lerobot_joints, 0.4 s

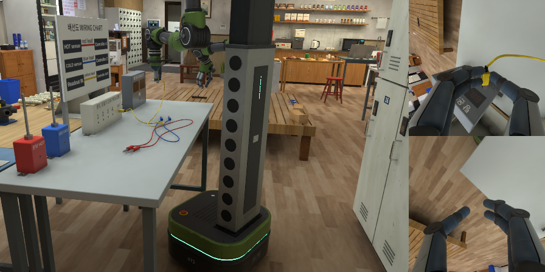R joints -3 -16 99 -41 -87 -70, 366 -281 108, 15 -2 -99, 17 98 0, 24, tips 0 -21 145, 12 20 146, -12 20 146. L joints -15 -17 113 0 -98 -36, 394 83 188, 38 -50 -78, -51 59 -63, 8, tips 0 29 142, 12 4 138, -12 4 139. Torso joints 817. Base. Camera -900 1329 437, 58 -75 -31, -78 -62 3
{"right_j1.pos": -3.2, "right_j2.pos": -16.5, "right_j3.pos": 99.3, "right_j4.pos": -40.7, "right_j5.pos": -86.6, "right_j6.pos": -69.8, "right_grip.pos": 19, "right_thumb_x.pos": 0.0, "right_thumb_y.pos": -21.0, "right_thumb_z.pos": 145.3, "right_index_x.pos": 11.5, "right_index_y.pos": 19.7, "right_index_z.pos": 146.4, "right_middle_x.pos": -11.5, "right_middle_y.pos": 20.1, "right_middle_z.pos": 146.1, "left_j1.pos": -14.6, "left_j2.pos": -16.8, "left_j3.pos": 112.7, "left_j4.pos": 0.4, "left_j5.pos": -97.7, "left_j6.pos": -35.8, "left_grip.pos": 6, "left_thumb_x.pos": 0.0, "left_thumb_y.pos": 29.5, "left_thumb_z.pos": 142.5, "left_index_x.pos": 11.5, "left_index_y.pos": 4.4, "left_index_z.pos": 137.8, "left_middle_x.pos": -11.5, "left_middle_y.pos": 4.4, "left_middle_z.pos": 138.8, "t1.pos": 817.2, "forward.pos": 0.0, "left.pos": 0.0, "turn_left.pos": 0.0}

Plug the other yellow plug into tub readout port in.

{"right_j1.pos": -3.2, "right_j2.pos": -16.5, "right_j3.pos": 99.3, "right_j4.pos": -40.7, "right_j5.pos": -86.6, "right_j6.pos": -69.8, "right_grip.pos": 19, "right_thumb_x.pos": 0.0, "right_thumb_y.pos": -21.1, "right_thumb_z.pos": 145.3, "right_index_x.pos": 11.5, "right_index_y.pos": 20.1, "right_index_z.pos": 146.7, "right_middle_x.pos": -11.5, "right_middle_y.pos": 19.8, "right_middle_z.pos": 145.9, "left_j1.pos": -9.7, "left_j2.pos": -15.7, "left_j3.pos": 95.1, "left_j4.pos": 13.5, "left_j5.pos": -65.6, "left_j6.pos": -47.8, "left_grip.pos": 0, "left_thumb_x.pos": 0.0, "left_thumb_y.pos": 22.7, "left_thumb_z.pos": 141.0, "left_index_x.pos": 11.5, "left_index_y.pos": 13.4, "left_index_z.pos": 131.6, "left_middle_x.pos": -9.5, "left_middle_y.pos": 8.4, "left_middle_z.pos": 136.2, "t1.pos": 817.2, "forward.pos": -0.1, "left.pos": 0.2, "turn_left.pos": 0.0}
